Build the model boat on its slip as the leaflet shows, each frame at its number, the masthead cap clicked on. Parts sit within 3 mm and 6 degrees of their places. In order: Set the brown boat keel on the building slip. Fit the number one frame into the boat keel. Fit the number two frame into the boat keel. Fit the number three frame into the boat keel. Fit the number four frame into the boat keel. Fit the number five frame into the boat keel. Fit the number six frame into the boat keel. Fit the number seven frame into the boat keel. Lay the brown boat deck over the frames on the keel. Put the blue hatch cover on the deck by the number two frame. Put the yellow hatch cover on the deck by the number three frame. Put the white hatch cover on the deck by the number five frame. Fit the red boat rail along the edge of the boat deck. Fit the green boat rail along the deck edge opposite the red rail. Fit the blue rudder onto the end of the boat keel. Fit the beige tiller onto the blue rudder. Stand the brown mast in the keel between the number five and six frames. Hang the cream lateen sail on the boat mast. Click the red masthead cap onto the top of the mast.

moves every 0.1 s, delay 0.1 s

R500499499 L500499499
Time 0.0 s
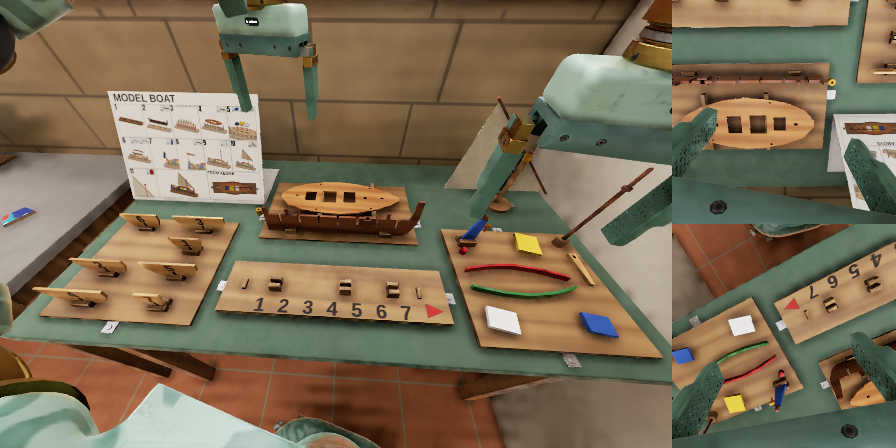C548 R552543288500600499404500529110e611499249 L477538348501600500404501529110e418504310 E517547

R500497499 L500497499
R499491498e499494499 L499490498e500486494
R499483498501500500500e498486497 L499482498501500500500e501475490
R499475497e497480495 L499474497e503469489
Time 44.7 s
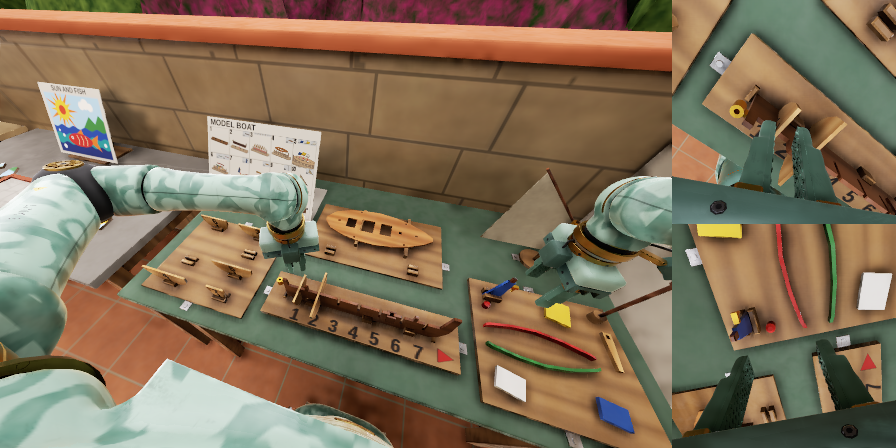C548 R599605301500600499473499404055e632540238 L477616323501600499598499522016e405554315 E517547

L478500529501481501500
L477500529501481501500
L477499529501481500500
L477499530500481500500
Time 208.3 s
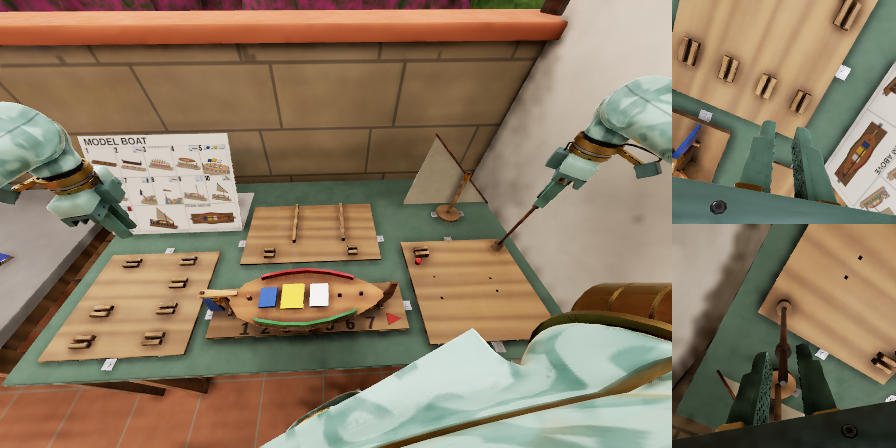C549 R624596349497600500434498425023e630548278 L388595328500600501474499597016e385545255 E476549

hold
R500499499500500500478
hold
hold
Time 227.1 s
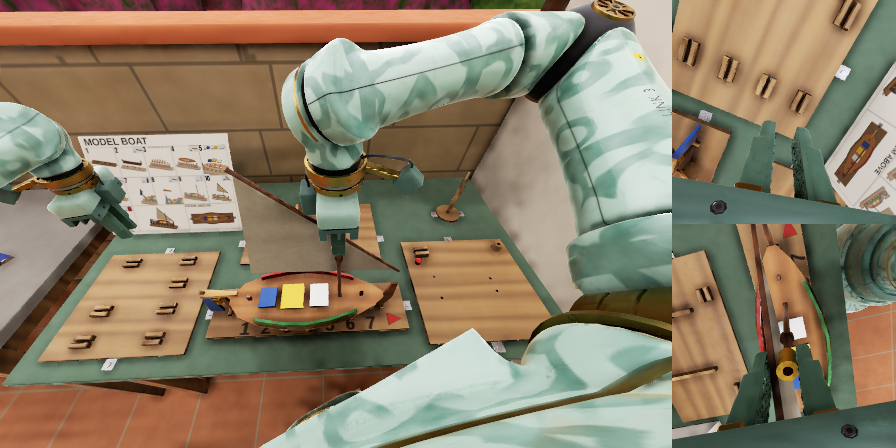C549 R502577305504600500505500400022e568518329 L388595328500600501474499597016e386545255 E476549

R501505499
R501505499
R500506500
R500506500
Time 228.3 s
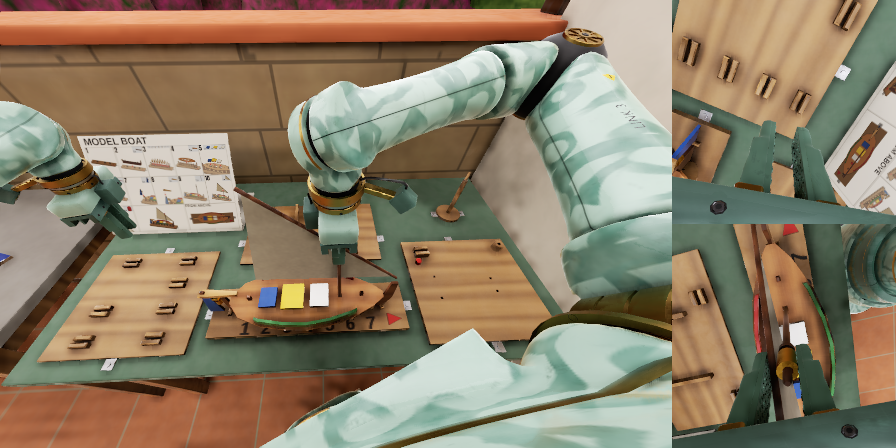C549 R503585304503600501505500400022e567524331 L388595328500600501474499597016e386545255 E476549

R500504500
R501503500
hold
hold
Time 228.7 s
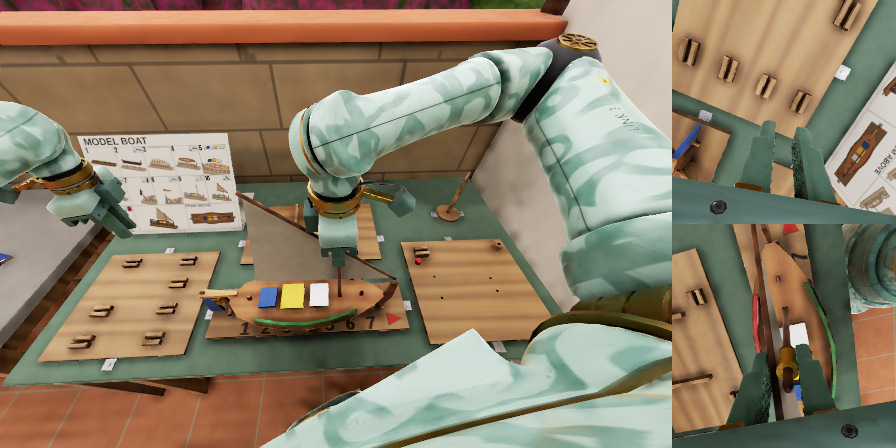C549 R503586304503600500505500400022e567525331 L388595328500600501474499597016e386545255 E476549

hold
R501500499499500499500
R502500499499499497516
R502500499499499497500
hold
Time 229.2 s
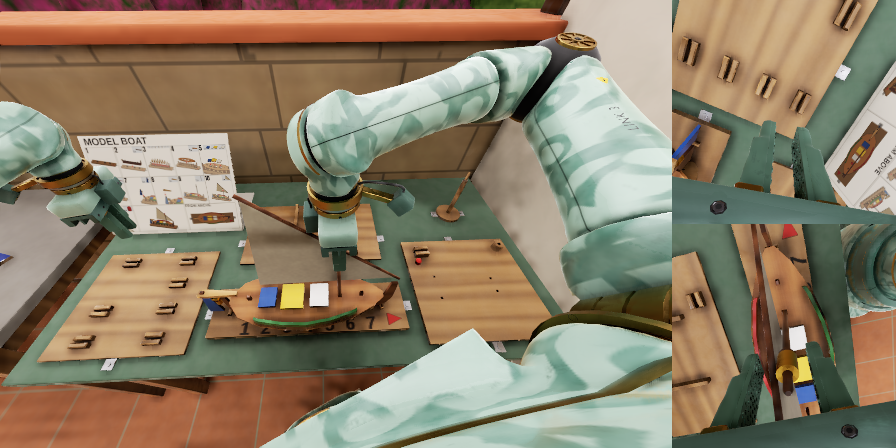C549 R503586304506600499506499400038e566524331 L388595328500600501474499597016e386545255 E476549

hold
R500498500
R499488500
R499477500501501500500
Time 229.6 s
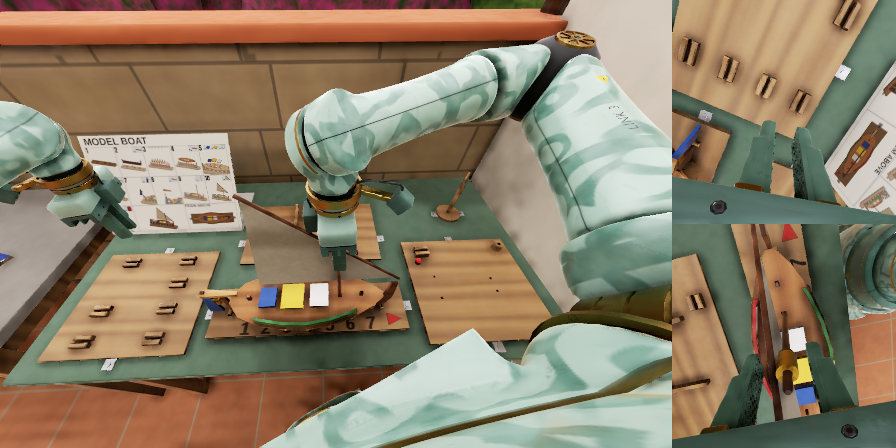C549 R503584304506600499506498400038e566523331 L388595328500600501474499597016e386545255 E476549

R500471500501500500500
R502473500500498500500
R507478505500496500500
R514484513500494500500
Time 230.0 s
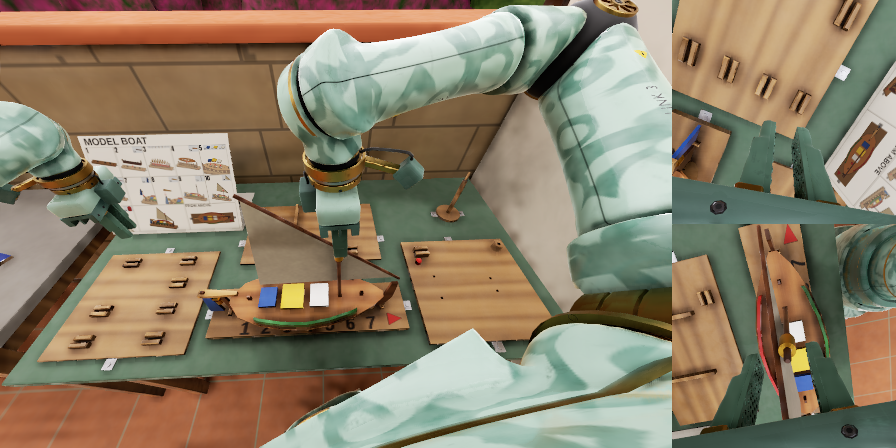C549 R504573305506600500508499400038e569516328 L388595328500600501474499597016e386545255 E476549

R525491522500491500500
R535496528500489500500
R542499530500487500500
R545499529500487500500
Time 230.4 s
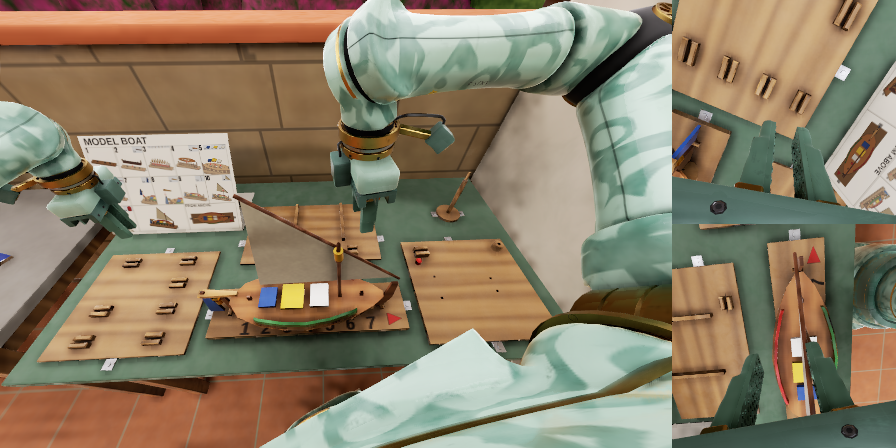C549 R517571316505600500523499403038e585520325 L388595328500600501474499597016e386545255 E476549

R547500527500487500500
R547500524500487500490
R544500519501488500500
R539501515501489500500
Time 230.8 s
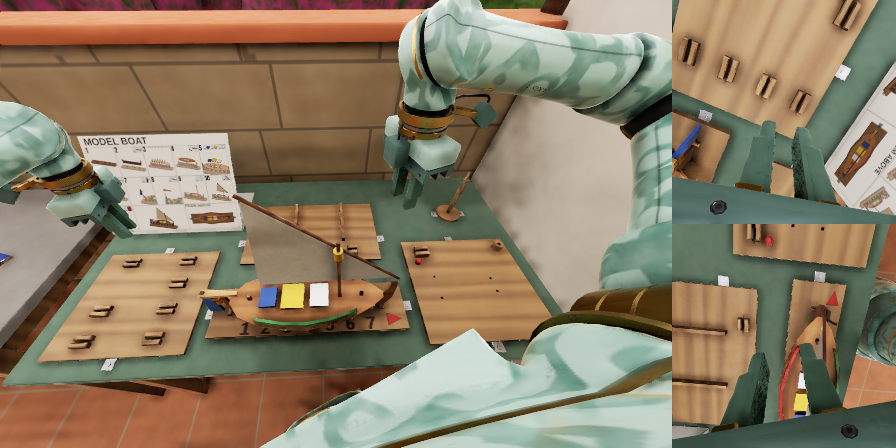C549 R534571325504600500539498408028e600526318 L388595328500600501474499597016e386545255 E476549

R532503512500491500500
R526506510500493499500
R523512509500493499500
R522517509500493500500
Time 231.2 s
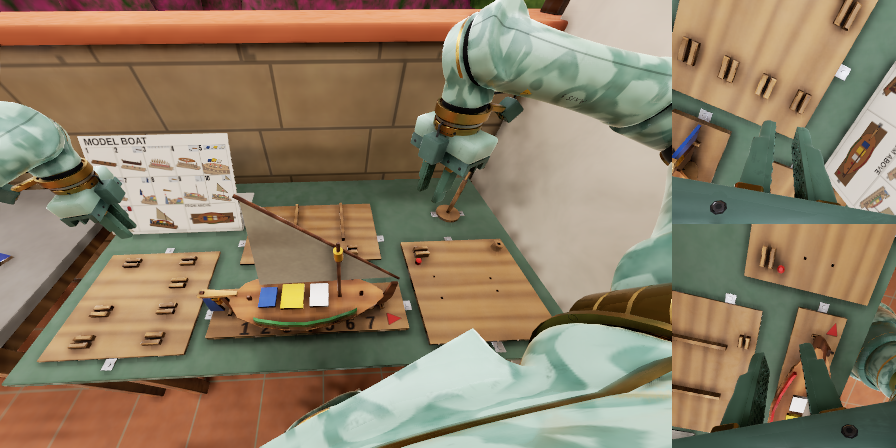C549 R547574331503600500552498414028e613532308 L388595328500600501474499597016e386545255 E476549

R520523507500492500500
R517528506501491500500
R515533505501490500500
R513538505500490501500
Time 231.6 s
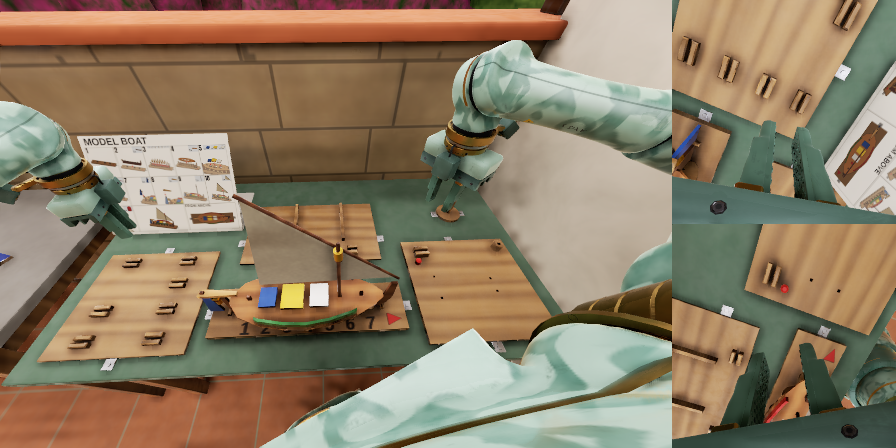C549 R555585333503600500562499422028e618537302 L388595328500600501474499597016e386545255 E476549

R512544504500489501500
R510549504500488501500
R508551502500487500500
R505552502500487501500
